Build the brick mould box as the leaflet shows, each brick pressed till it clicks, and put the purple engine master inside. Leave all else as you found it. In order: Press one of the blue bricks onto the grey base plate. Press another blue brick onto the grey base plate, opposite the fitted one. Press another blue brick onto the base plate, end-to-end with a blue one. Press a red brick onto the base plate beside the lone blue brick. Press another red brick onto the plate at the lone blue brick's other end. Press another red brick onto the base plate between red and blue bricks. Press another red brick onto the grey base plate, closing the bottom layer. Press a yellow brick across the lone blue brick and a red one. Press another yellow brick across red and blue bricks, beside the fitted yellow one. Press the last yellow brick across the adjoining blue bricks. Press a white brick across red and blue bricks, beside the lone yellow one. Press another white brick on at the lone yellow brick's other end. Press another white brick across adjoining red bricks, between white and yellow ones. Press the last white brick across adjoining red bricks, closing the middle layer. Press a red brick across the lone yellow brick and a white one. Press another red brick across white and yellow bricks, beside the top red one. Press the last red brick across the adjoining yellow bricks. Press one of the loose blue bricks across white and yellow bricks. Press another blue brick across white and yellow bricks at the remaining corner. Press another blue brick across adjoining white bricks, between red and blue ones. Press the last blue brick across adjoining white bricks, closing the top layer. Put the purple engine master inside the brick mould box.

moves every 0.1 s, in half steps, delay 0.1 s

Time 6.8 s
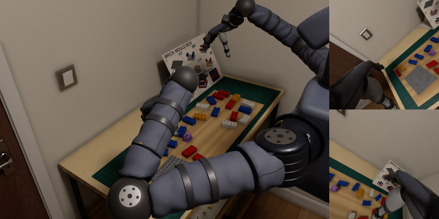C533 R549613536500600500427500568096t515488623i521606624m504606625r487607622l472604602e635606529 L491626426500600500573500432096t515512623i523394624m506394625r490460567l478461562e478609341

Ri501500500r500495501 Ll501500498
Rm501500500r500472499l501485506
Ri502500500m502500500r501440477l505454502
Rr502442452l507437477
Rr505467448l506453454
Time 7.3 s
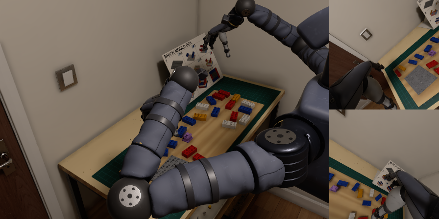C533 R549613536500600500427500568096t515488623i523605624m505606625r485558611l473571608e635606529 L491626426500600500573500432096t515512623i523394624m506394625r490460567l479461560e478609341

Rr503492468l504481457
Rr500499492l500499479
Rr500500498l501500496
Rr499500498l501501498 L500500506500502500500t500494501i501510501m500507500
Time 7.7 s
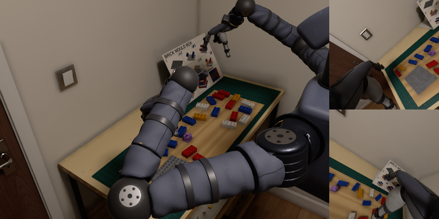C533 R549613536500600500427500568096t515488623i523606624m506606625r491540569l478538562e635606529 L491626426500600500573500432096t515512623i523394624m506394625r490460567l479461560e478609341

L501500517500506500500t500488501i501515501m500512500
Rr500500498l500501498 L501500535500512500500t500488501i500514500m500512500
L502500564500520500500t500487500i500511500m500512500
L503504593500528500500t500488500i500505500m500512500
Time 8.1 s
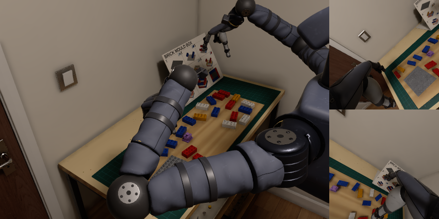C533 R549613536500600500427500568096t515488623i523606624m506606625r490540566l479539560e635606529 L491626431500600500569500427077t515500624i524410625m506406625r490460567l479461560e476610348

L504512622500538500500t500494500i500506500m500510500
L506524641501546501500t500494500i500504500m500505500
L506542650503550500500t500495500r500499499
L506562647503552500500t500499500m500501500
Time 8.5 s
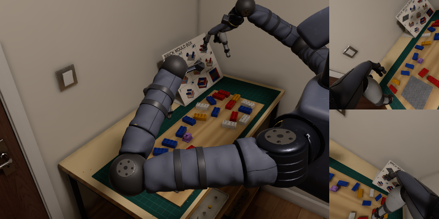C533 R549613536500600500427500568096t515488623i523606624m506606625r490540566l479539560e635606529 L492630459500600499544499410059t515491624i524417625m506417625r490460566l479461560e476615371

L505586636503552500500t500496500i500503500m500503500e521538588
L503608617503552500500t499500500i500501500m500501500
L501628595503552500500t499500500
L503642572504550501500t500501500i500499500
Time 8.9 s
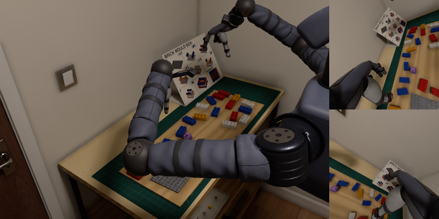C533 R549613537500600500427500568096t515488623i523606624m506606625r490540566l479539560e635606529 L493650487501600499505499400054t515488624i524419625m506418625r490459566l479461560e481625389

L502646549504548501500i500499500
L500638530503546500500
L500618516501538501500
L499590507501528501500
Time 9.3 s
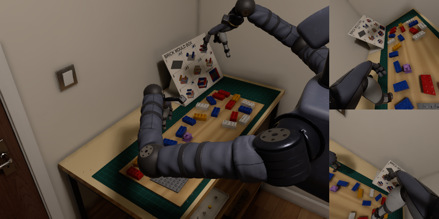C533 R549613536500600500427500568096t515488623i523606624m506606625r490540566l479539560e635606529 L493680497501600499470499405056t515488624i524418625m506418625r490459566l479461560e489637397

L499558501503518500500
L500532500503510500500
hold
L501502499
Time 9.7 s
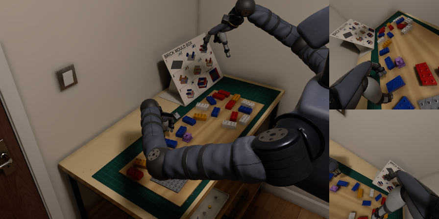C533 R549613536500600500427500568096t515488623i523606624m506606625r490540566l479539560e635606529 L493691497500600500459500409056t515488624i524418625m506418625r490459566l479461560e492640398

hold
hold
L501512499
L501524499
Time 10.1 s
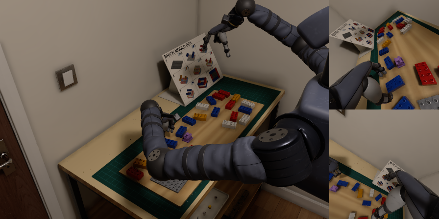C533 R549613536500600500427500568096t515488623i523606624m506606625r490540566l479539560e635606529 L494692497500600500459500409056t515488624i524418625m506418625r490459566l479461560e492641398

L501528499
L500528500e503504503
L500524500
L500516500
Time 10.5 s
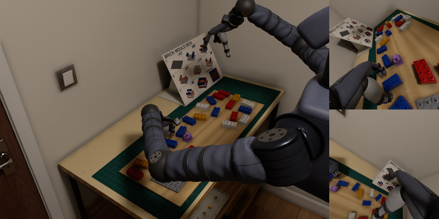C533 R549613536500600500427500568096t515488623i523606624m506606625r490540566l479539560e635606529 L494698497500600500459500409056t515488624i524418625m506418625r490459566l479461560e493642399

hold
hold
hold
L499502499499502501500
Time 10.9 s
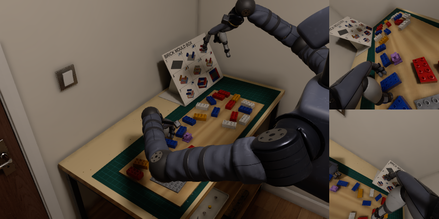C533 R549613536500600500427500568096t515488623i523606624m506606625r490540566l479539560e635606529 L494699497500600500459500409056t515488624i524418625m506418625r490459566l479461560e493643399

L499506499
L501508499
L501508499
L500508500
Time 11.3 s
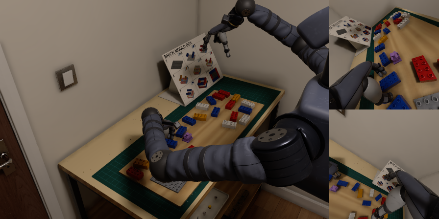C533 R549613536500600500427500568096t515488623i523606624m506606625r490540566l479539560e635606529 L494701497500600500458500409056t515488624i524418625m506418625r490459566l479461560e494643399

L500508500
L500508500
L500506500
L500510500
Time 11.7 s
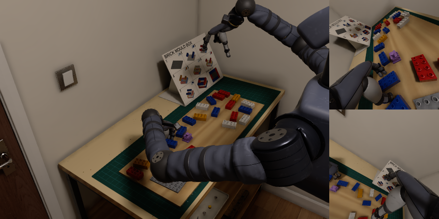C533 R549613536500600500427500568096t515488623i523606624m506606625r490540566l479539560e635606529 L494702497500600500458500409055t515489624i524418625m506418625r490459566l479461560e494644399

L500500500m501499500
Li500499500
hold
hold
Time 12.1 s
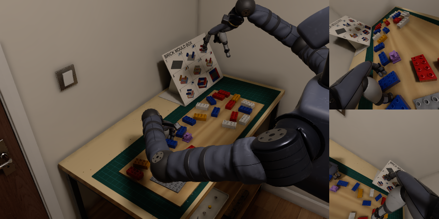C533 R549613536500600500427500568096t515488623i523606624m506606625r490540566l479539560e635606529 L494702497500600500458500409056t515489624i524418625m507418625r490459566l479461560e494644399

hold
hold
L500494500t500495500i500505500m500505500
L501486499501500499500
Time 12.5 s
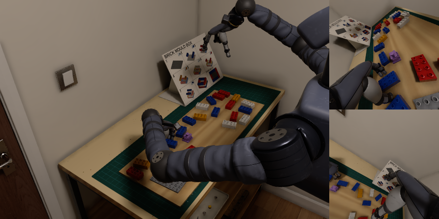C533 R549613536500600500427500568096t515488623i523606624m506606625r490540566l479539560e635606529 L494701497500600500458500409054t515488624i524419625m507419625r490459566l479461560e494644399

Lt500495500i500505500
L500496500t500496500i500505500m500505500
Lt500496500i500505500
Lt500496500i500505500m500505500
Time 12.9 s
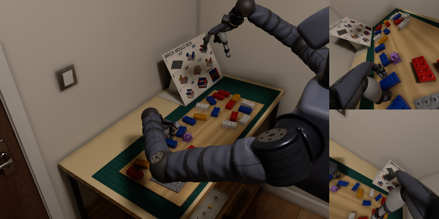C533 R549613536500600500427500568096t515488623i523606624m506606625r490540566l479539560e635606529 L494700497500600500458500409042t515482624i524426625m507425625r490459566l479461560e494643399

Lt500496500i500505500m500505500
Lt500496500i500505500
Lt500496500i500505500m500505500
Lt500496500i500505500m500504500
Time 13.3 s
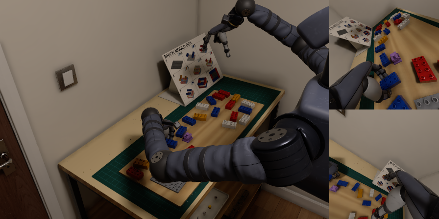C533 R549613536500600500427500568096t515488623i523606624m506606625r490540566l479539560e635606529 L494700497500600500458500409031t515477624i524432625m507431625r490459566l479461560e494643399

Lt500496500i500505500m500504500
L501494496t500501500i500499500m500502500
L499466477t501488497i499505498m499504498r500500499l500500499
L496440453500502500500t502476493i498511496m499509496r500500497l500500497
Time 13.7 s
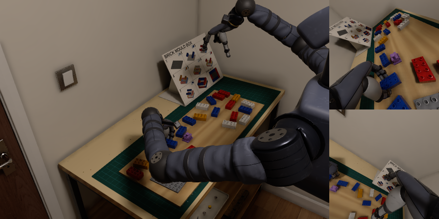C533 R549613537500600500427500568096t515488623i523606624m506606625r490540566l479539560e635606529 L494697495500600500458500409029t515477625i524433625m507433625r490459565l479461560e492643396

L491448414500506500500t503468488i498516495m499513494
L490474379500510500500t503470489r500500497l501500497
L490492358499512499500i498516495m499514495r500500497l501499498e468494367
L488498353499512499500t503471490l501499498
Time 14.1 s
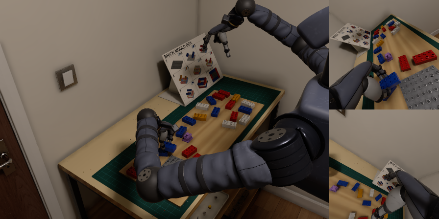C533 R549613536500600500427500568096t515488623i523606624m506606625r490540566l479539560e635606529 L491689468499600501452500413026t515474624i524433625m506433625r490460561l479460556e484641373

L489504356499512499500r500500497l500500498
L491508366499510499500
L494520398499508499500r500499497l500500498
L496528435
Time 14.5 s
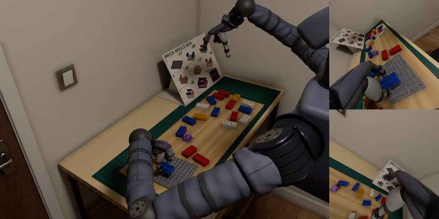C533 R549613536500600500427500568096t515488623i523606624m506606625r490540566l479539560e635606529 L490691444499600501446500416026t515474624i524434625m505434625r491459559l479460554e484638347

L497522470
L498508493499502499500r499499498l500499498
hold
hold
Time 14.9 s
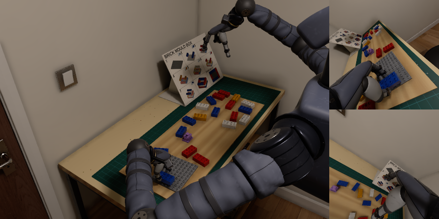C533 R549613537500600500427500568096t515488623i523606624m506606625r490540566l479539560e635606529 L489694440500600500445500416026t515474624i524434625m505434625r490458556l478459551e484638344

L501512499499502499500
L501522499
L500522500499502499500
L499514501
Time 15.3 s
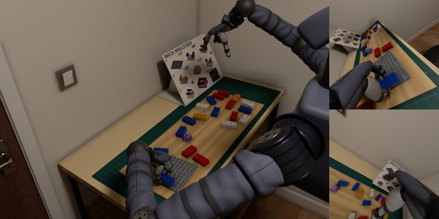C533 R549613536500600500427500568096t515488623i523606624m506606625r490540566l479539560e635606529 L489697440501600499444500417026t515474624i524434625m505434625r490458556l478459551e485639345

hold
hold
hold
L501516499
L501528499t502471489r500499500l500499500
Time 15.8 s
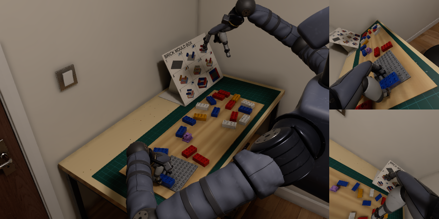C533 R549613536500600500427500568096t515488623i523606624m506606625r490540566l479539560e635606529 L489698440501600499444500417026t515474624i524434625m505434625r490458556l478459551e485640345

L501534499
L501538499t503470489m500513495
L500538497
L498538496
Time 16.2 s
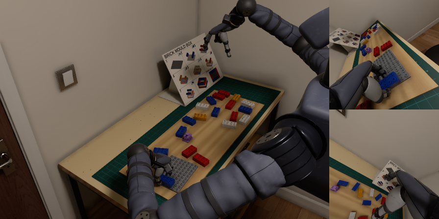C533 R549612536500600500427500568096t515488623i523606624m506606625r490540566l479539560e635606529 L490699441501600501444501417026t515476624i523436624m505436624r490457556l478458551e486641346

L498540496
hold
hold
L500520494t502475493i499510498m500508497
L500504494t501491498i500503499m500503499
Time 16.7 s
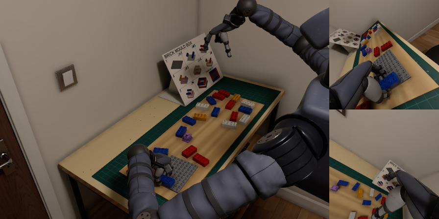C533 R549612536500600500427500568096t515488623i523606624m506606625r490540566l479539560e635606529 L490699441501600501444501417026t515477624i523436624m506436623r490457556l478458551e486641346

L498500496t500501500i500499500m500500499
L500496497t500503500i500498500m500499500
L501484496t500504500i500498500m500498500e494486498
L501472496t500504500i500497500m500496500
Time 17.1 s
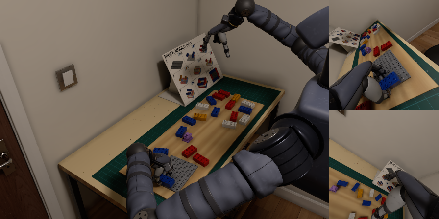C533 R549613537500600500427500568096t515488623i523606624m506606625r490540566l479539560e635606529 L490699441501600499444500417031t515480624i524434624m506434623r490457556l478458551e485639345

L500464484496500504500t500502500i500495500m500493501r500500503l501502502
L501466472491498508500i500495501r500501504l500501503
L502482464486498509500t500499500i500496501m500496501r500502507l501502505
L504502466486498509500i500497501r500501504l500501503
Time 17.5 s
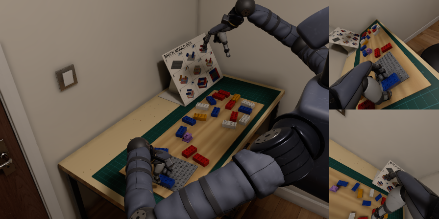C533 R549613536500600500427500568096t515488623i523606624m506606625r490540566l479539560e635606529 L490692435496600493445492417039t515482624i524428625m506427624r490459560l478460554e484635342

L502514480r500499503
L500520494m500499501r500500502l500500502
L499526499r500500502
L501530499i500498500
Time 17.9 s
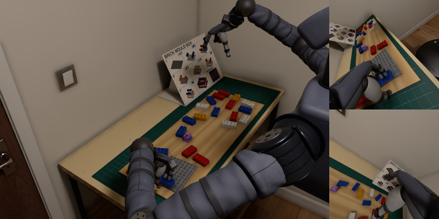C533 R549613536500600500427500568096t515488623i523606624m506606625r490540566l479539560e635606529 L490694432494599491446489417038t515481624i524428625m506428624r490459564l478461557e484635340

L500536497r500500502l501500502
L497540497i500495501m501495503r500501501
L494542495m501492503r500501501
L495538493i500491502m501490504
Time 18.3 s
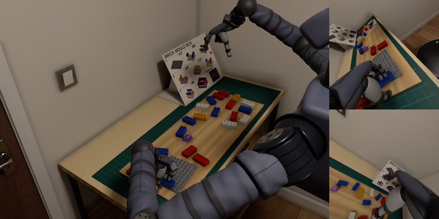C533 R550612536500600500427500568096t515488623i523606624m506606625r490540566l479539560e635606529 L490695433494600494446491417034t515481624i523432624m506433622r490459566l479461559e485636340

L495524493i500489502m501488505
L495508493i500488502m501487505
L496494496i500488502m501487505
L499484499m501488504
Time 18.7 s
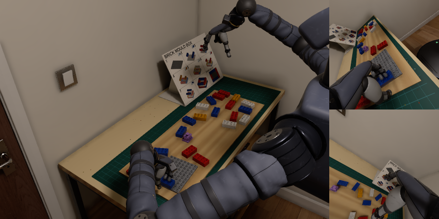C533 R549613536500600500427500568096t515488623i523606624m506606625r490540566l479539560e635606529 L490695432494600492446490417039t515481624i524426625m506428624r490460566l479461559e484635340

L503486503m501491503
Lm500497501
Li500505500m500505499
Li500506499m499508497
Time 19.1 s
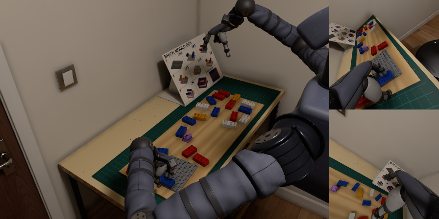C533 R549613537500600500427500568096t515488623i523606624m506606625r490540566l479539560e635606529 L490692432494599490446488417047t515481624i524420626m507419628r490460566l479461559e484634340

Li500506499
hold
Lm500501500
R500504497496502502500 L500500500
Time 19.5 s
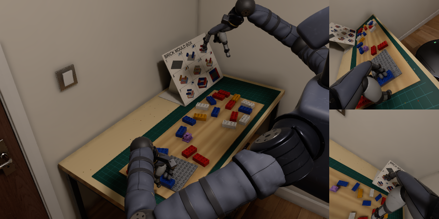C533 R549613536500600500427500568096t515488623i523606624m506606625r490540566l479539560e635606529 L490693432494599490446488417041t515481624i523426625m506425625r490460566l479461559e484634340

R494508492492502503500
R489514485486504506500e503506500
R485520478478506510500e506508500
R484524473471510512500e508508499 L500500500
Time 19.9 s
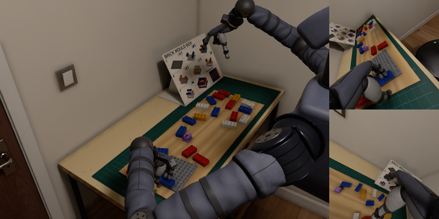C533 R546616533495599489429504570096t515488623i523606624m506606625r490540566l479539560e636607529 L490692432494599490446488417040t515481624i523426625m506426625r490460566l479461559e484634340

R482528466464514513500e511510499
R479530460457516512500e511514499
R478530456448520513500e507518498
R476528452443524513500e513520498
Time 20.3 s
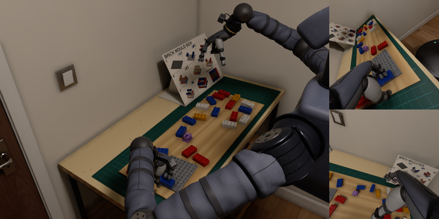C533 R541622523483590460437521574096t515488623i523606624m506606625r490540566l479539560e638610528 L490692432494599490446488417040t515481624i523426625m506426625r490460566l479461559e484634340

R476524449436528512500e515518498
R477522448428532509500e514524496
R479516449421538505500e514520496
R477510453414542501500e517520496
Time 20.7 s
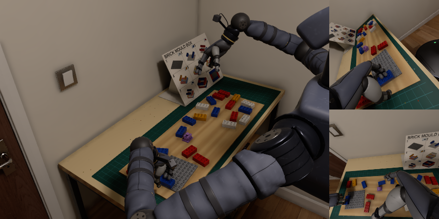C533 R536625512466563430449551570096t515488623i523606624m506606625r490540566l479539560e641614528 L490692432494599490446488417040t515481624i523426625m506426625r490460566l479461559e484634340

R479506460409544497500e518524495
R480504471404548490500e519526493
R482502481399550485500e519522493
R483502493394550478500e522522493
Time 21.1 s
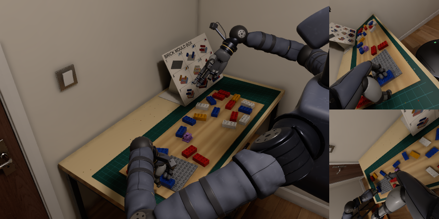C533 R529624503436503423475594524096t515488623i523606624m506606625r490540566l479539560e645620527 L490692432494599490446488417040t515481624i523426625m506426625r490460566l479461559e484634340

R483506507391550472500e519520493
R484512518388552470500e524520492
R489520528386550466500e525520490
R494530534386548463500
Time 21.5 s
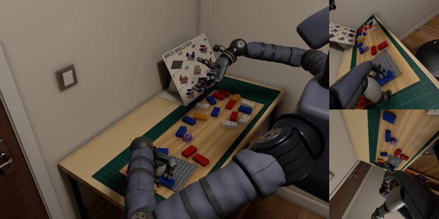C533 R525624507412473461491590458096t515488623i523606624m506606625r490540566l479539560e649624525 L490692432494599490446488417040t515481624i523426625m506426625r490460566l479461559e484634340

R498540541384546462500
R501548544384544462500
R506556545386542463500
R510562543390542464500
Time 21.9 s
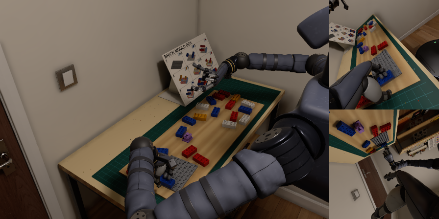C533 R524634519401491513485529406096t515488623i523606624m506606625r490540566l479539560e654628523 L490692432494599490446488417040t515481624i523426625m506426625r490460566l479461559e484634340

R515568540393540467500
R519570536398538468500
R523572531403538470500
R524568527409536476500
